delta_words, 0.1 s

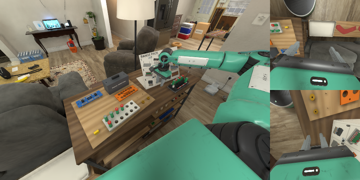R 182 448 517, 1 100 0, -59 1 81, 33. L -472 232 68, 0 100 0, -89 0 -46, 110. Base. Head -28 45. Camera 599, 0 71 71, 100 0 0

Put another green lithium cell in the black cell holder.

R left 48 down 3 near 26 tipaway 0 L right 0 tipaway 0 E501500
